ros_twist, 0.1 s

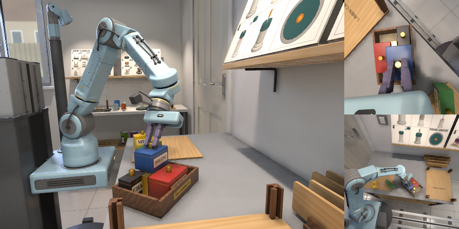R 351 -390 125, -31 -48 -82, -84 54 0, 13. Base. Camera 333 -955 291, 14 98 -16, 99 -15 -2

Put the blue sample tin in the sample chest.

twist: {linear: {x: 0.000, y: -0.003, z: -0.024}, angular: {x: 0.00, y: 0.00, z: 0.00}}
gripper: {position: 0.006}
cmd_vel: {linear: {x: 0.000, y: 0.000}, angular: {z: 0.00}}
